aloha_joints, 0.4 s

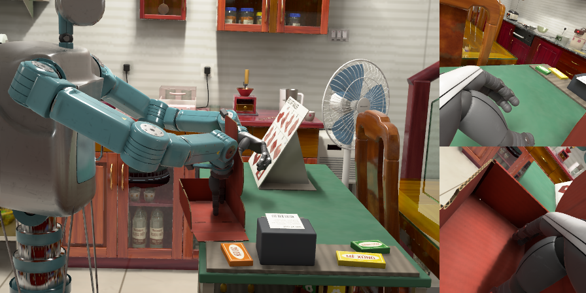R joints 74 16 -81 76 87 -52 -40, 505 36 16, 5 2 -100, 0 100 2, 96, tips 19 -8 124, 21 105 124, 7 106 126. L joints 55 42 -47 79 106 -44 13, 590 142 118, -17 -83 -53, -98 20 0, 45, tips 15 -17 124, 21 -76 126, 4 -76 125. Torso joints 267. Base. Camera 565 -1669 510, -4 98 -19, 100 4 4
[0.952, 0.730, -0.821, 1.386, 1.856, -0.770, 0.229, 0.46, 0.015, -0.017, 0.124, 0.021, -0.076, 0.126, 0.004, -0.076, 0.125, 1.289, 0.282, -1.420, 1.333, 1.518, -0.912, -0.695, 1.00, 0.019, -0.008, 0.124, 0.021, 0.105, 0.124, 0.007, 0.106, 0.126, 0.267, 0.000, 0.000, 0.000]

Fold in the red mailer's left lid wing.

[0.993, 0.665, -0.783, 1.201, 1.935, -0.905, 0.057, 0.46, 0.015, -0.017, 0.124, 0.021, -0.076, 0.126, 0.004, -0.077, 0.125, 1.279, 0.227, -1.401, 1.179, 1.578, -0.951, -0.753, 0.86, 0.015, -0.003, 0.126, 0.021, 0.106, 0.124, 0.004, 0.102, 0.127, 0.266, 0.000, 0.000, 0.000]
